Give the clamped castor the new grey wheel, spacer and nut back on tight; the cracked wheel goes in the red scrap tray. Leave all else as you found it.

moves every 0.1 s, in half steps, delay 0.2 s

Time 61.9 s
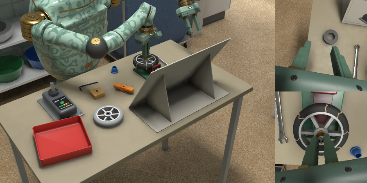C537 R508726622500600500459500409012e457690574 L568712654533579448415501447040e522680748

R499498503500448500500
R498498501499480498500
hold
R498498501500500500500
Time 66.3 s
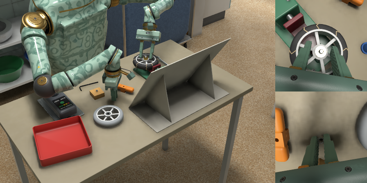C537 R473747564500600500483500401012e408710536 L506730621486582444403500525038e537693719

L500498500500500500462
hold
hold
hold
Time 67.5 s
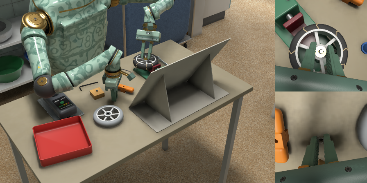C537 R473748564500600501483501401012e408711536 L506730621486582444403500525021e537693719

hold
hold
R498498501
hold
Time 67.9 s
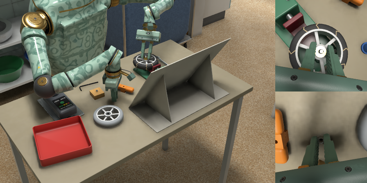C537 R473748564500600500483500401012e408711536 L506730621486582444403500525021e537693719

hold
R498500501500500500514 L498488501
L498474501
L498464501
R500496500 L501458502
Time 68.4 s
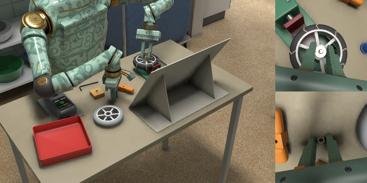C537 R473748564500600500483500401026e408711536 L506728621486582444403500525021e537692719

R500490500 L510452511500498500500
R500480500 L523448523500492500500
R499466503 L542452544500486500500
R501454502500500500534 L557460562500482500500
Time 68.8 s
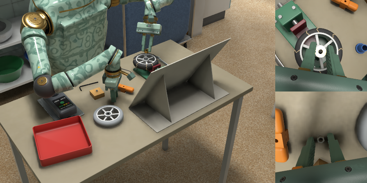C537 R473746564500600501483501401026e408709536 L508718623487582444403500523021e537687721

R506442511499500498500 L567468573500480500500
R513434523498502494500 L570474576500478500500
R527430545497502486500 L572482576500478500500
R539432565496504478500 L573486578500478500500
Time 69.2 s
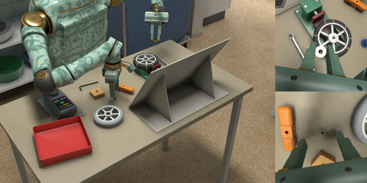C537 R474735566502600500482500402060e412700534 L522711637495582443400500509021e529682739

R548440578495504474500e559476521 L573492578500478500500
R552450585494504472500e567482531 L572496576502478499500
R556458588493504470500e571486538 L565504568502480499500
R557462592493506470500e571486544 L553508557502482499500
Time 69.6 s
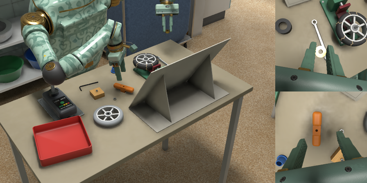C537 R484722581519598496480500402060e423694537 L537709653504582442400500493021e517677753

R557468592493506469500 L536512540500488500500
R558470594493506469500 L522512524500492500500
R558476594493504469500 L508510510
R557482592493504469500e564498570
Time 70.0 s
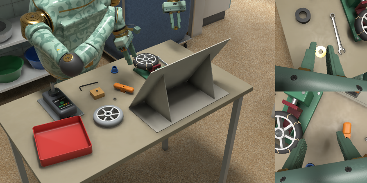C537 R496715600539591489475499403060e439690548 L545712661509582443401499483021e511675758

R550488584493504470500e556508571
R541496572495504474500
R529504551496502482500
R519508529498502490500
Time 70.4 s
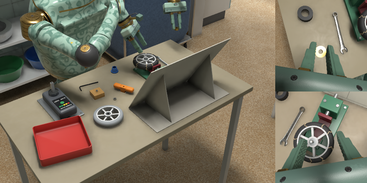C537 R507713618556581483472499404060e451689562 L546712662510582444402500483021e511675759

R507508512498500494500
R501504504
hold
hold
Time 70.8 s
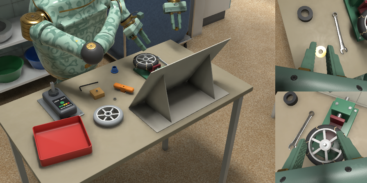C537 R509714622560578481472499404060e453691566 L546712662509582443401500483021e511675759

R499512498503498501485
R501526497
R501544497502498499500
R501556497500496500500e485556499
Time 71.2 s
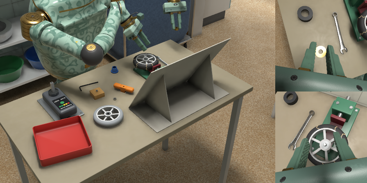C537 R509717622560578483473500404045e452694566 L546712662509582443401500483021e511675759

R499552498e485552501
R498544501
R499530503
R498522501
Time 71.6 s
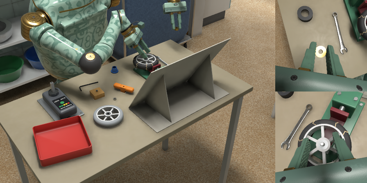C537 R510727621560578484474500403045e449703566 L546712662509582443401500483021e511675758

R498514501
R499510498
R500504500
hold
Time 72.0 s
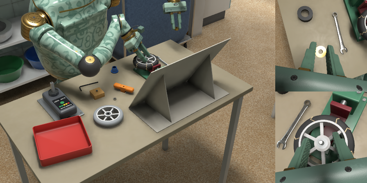C537 R510731621560578484474500403045e448706566 L546712662509582443401500483021e511675759

hold
R498498501500500500460
R498498501500500500460
R498500501500500500467
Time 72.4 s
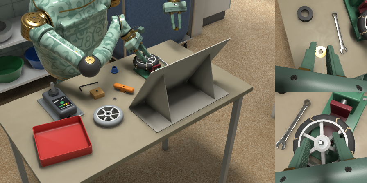C537 R510731621560578484474500403033e448706566 L546712662509582443401500483021e511675759

R500500500
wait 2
R500488500
R500474500
R500456500
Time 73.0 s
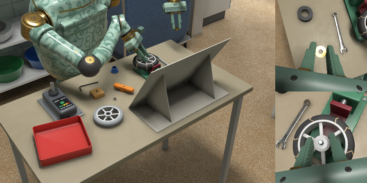C537 R510731621560578484474500403031e448705566 L546712662509582443401499483021e511675759

R498446501
R498442501
R499446496e508466497
R500460470500502500500
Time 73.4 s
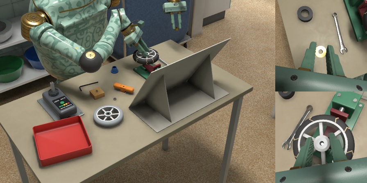C537 R510721621560578484474500403031e451698566 L546712662509582443401500483021e511675759

R495474440500506500500
R481484413500510500500
R464488400500512500500
R453490396500512500500e433502427
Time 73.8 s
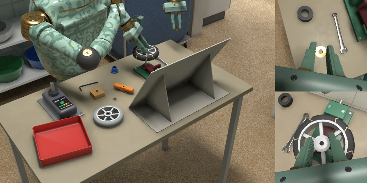C537 R508715610559578482471500404031e447694558 L546712662509582443401499483021e511675759

R447494396500514500500e425506429
R443496395500514500500e420504433
R441498396498514501500e413502436
R438498399498516501500e409502444
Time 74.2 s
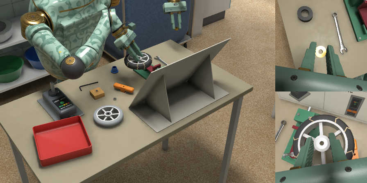C537 R498713589558578477462501407031e431695543 L546712662509582443401499483021e511675759

R436498400498516501500
R434500401500514500500
R436502400501514502500
R435502403501516502500
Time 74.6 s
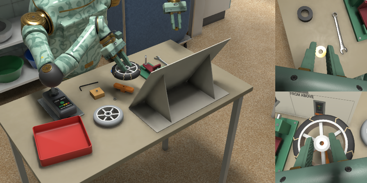C537 R485713568555578471453501412031e411696532 L546712662509582443401499483021e511675759

R433500403498516501500e389508483
R431502404498514501500
R429502405498514501500
R430504406500516500500
